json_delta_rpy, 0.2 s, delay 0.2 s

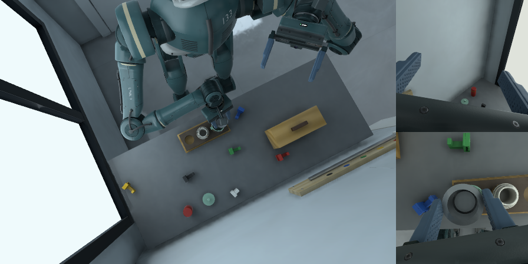R 372 -22 150, 40 11 -91, 26 -97 -1, 56. L 358 122 577, 76 -64 -7, -64 -74 -21, 110. Base. Camera 504 -159 1213, -11 3 -99, 33 94 -1

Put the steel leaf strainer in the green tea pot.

{"right": {"position": {"x": 0.2, "y": -0.4, "z": -2.2}, "rotation": {"roll": -0.1, "pitch": 0.0, "yaw": -0.9}, "grip": 0.41}}
